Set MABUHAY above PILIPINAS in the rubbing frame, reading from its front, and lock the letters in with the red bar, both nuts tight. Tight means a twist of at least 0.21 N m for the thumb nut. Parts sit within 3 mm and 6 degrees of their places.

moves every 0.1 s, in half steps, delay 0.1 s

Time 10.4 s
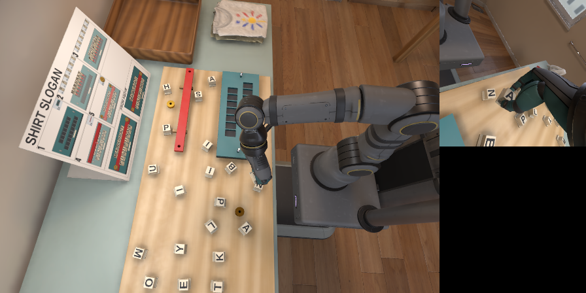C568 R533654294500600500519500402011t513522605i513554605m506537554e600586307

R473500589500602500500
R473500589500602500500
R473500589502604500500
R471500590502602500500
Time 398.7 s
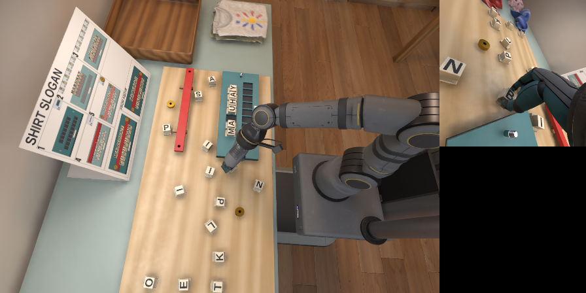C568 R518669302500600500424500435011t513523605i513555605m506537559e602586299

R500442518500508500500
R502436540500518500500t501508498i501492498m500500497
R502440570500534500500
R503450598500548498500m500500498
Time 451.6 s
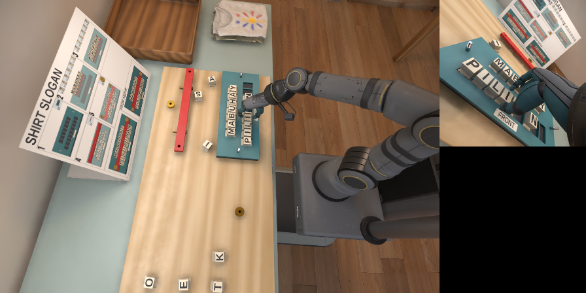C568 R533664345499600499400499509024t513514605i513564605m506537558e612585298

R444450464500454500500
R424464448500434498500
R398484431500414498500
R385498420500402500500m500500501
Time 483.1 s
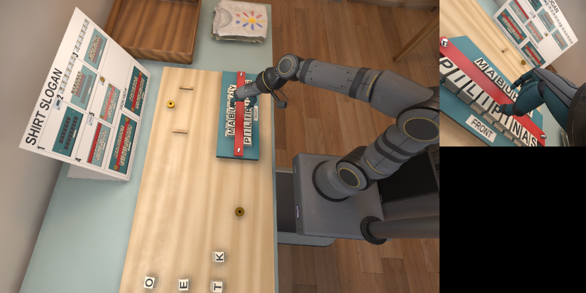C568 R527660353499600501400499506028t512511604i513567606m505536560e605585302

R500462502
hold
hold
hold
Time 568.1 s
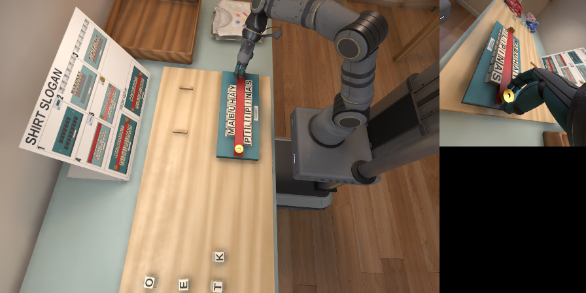C568 R530665391500600500469500405031t513518605i520561605m505561606e583595360

R500502500500372500500
R500502500500374500500
R500500500500376498500e468534518
R500500500500394498500e486522522
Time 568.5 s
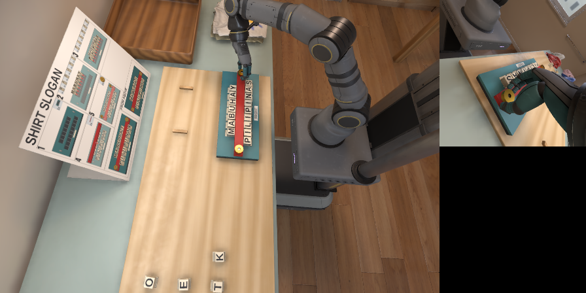C568 R530665391500600500546500411031t513518605i520561605m505561606e574603364

R500498500500416500500e500510522
R500500500500450500500
hold
hold
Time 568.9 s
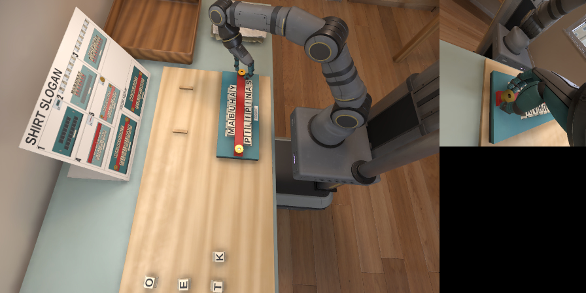C568 R530665391500600499576499435031t513518605i520561605m505561606e574604367

hold
Rt500503500i500498500m500496499
R498498500500502502500t500505500i500495500m500494499
R498498500500504502500t500505500
R500498500500506500500t500505500i500495500m500495500
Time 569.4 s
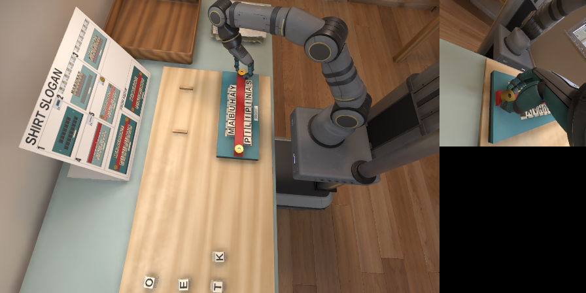C568 R529665391500600500576500435024t513521605i520557605m505557605e574604367

R500500500500508500500t500501500i500499500m500499500
R500500500500514500500t500505498i499498499m500498499
R500500502500532500500t501509498i499497499m500497499
R500500502500556500500t501508498m500497499
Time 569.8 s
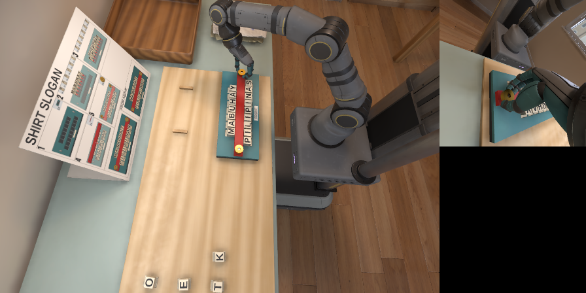C568 R530665391500600500572500430022t513522604i520557605m505556605e574604367

R500500502500586500500t501508498i500496499m500496499
R502498500500608500500
R502498500500622500500
R500498500500628500500t503508499
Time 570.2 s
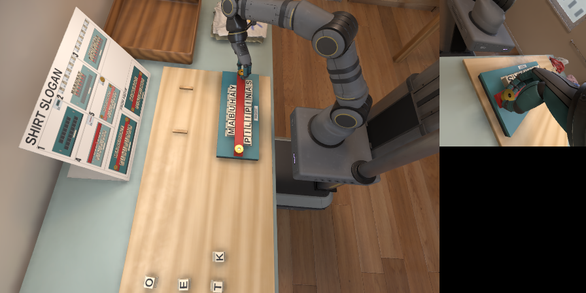C568 R530665391500600500516500401021t511522604i521556605m505556605e581599368

R500498500500628500500
R500498500500628500500
R502500500500628500500
R502500500498628500500
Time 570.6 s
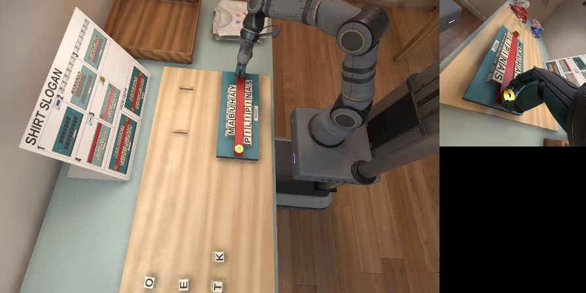C568 R530665391501600501441501419021t512522605i521556605m505555605e593591362

R502500500500628502500
R502500500500628500500
R502500500500624500500
R502500500500616500500
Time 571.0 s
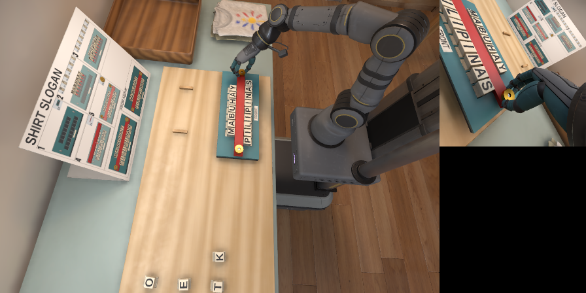C568 R530665391501600499401501485021t512523605i521557605m505556605e608586351

R500500498502602500500
R500500498502586502500
R498500498502574502500t503506498i498494499
R498500498502568502500
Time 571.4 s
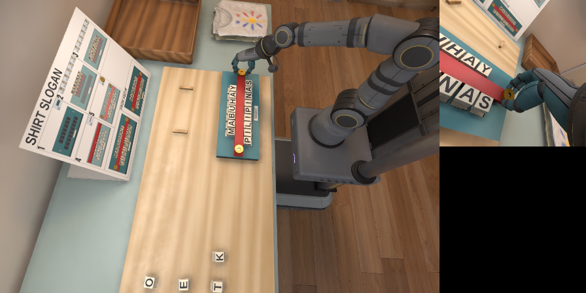C568 R530665391501600499407501536020t512524605i521557605m505556605e614585347

R498500498500566500500
R500500498500568500500
R500500498500578498500
R498500500502592498500
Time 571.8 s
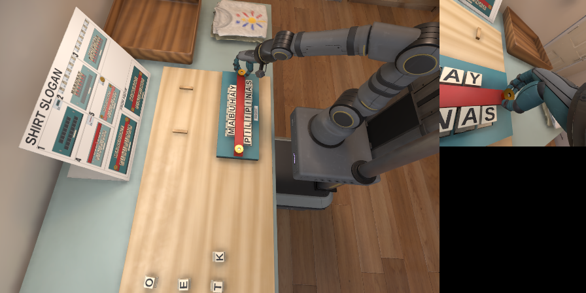C568 R530665391500600498434501575021t513524604i520557605m505556605e613585343

R498500500502606498500
R498498500504618500500
R498498500504626500500
R498498500502628500500
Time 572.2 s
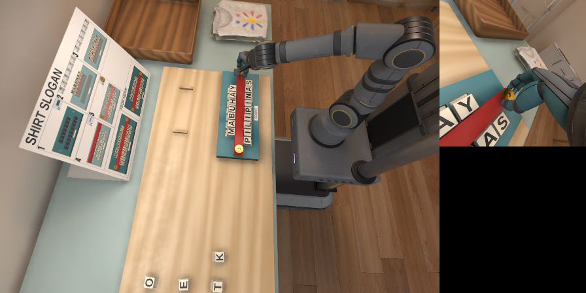C568 R530665391500600499498501600021t514523604i520557605m505555605e603586350

R498500500502628500500
R498500500502628498500
R498500500502628498500
R498500502500628498500
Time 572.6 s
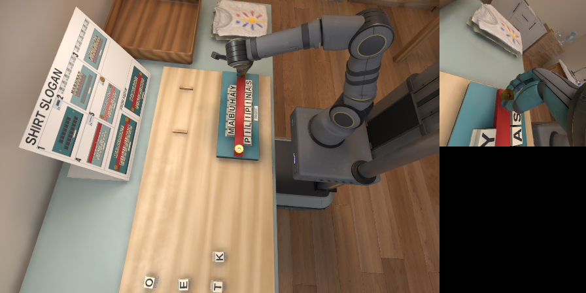C568 R530666391499600500570501571021t513522604i520556605m505555605e587593362

R498500502500628498500t502508498i500496499
R500500502500624498500e445546530
R500500502500608498500e457534511
R500498502500586498500e468522497
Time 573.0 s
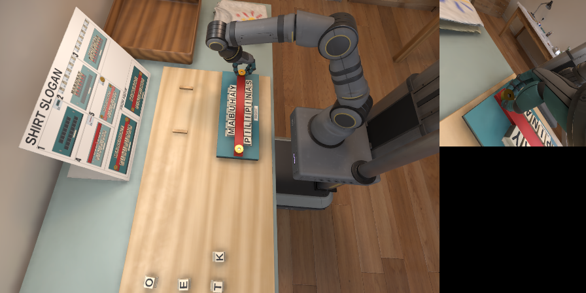C568 R530666391500600500599500511021t513522604i520556605m505555605e579600366

R500498502500552500500
R500498502500524500500
hold
hold
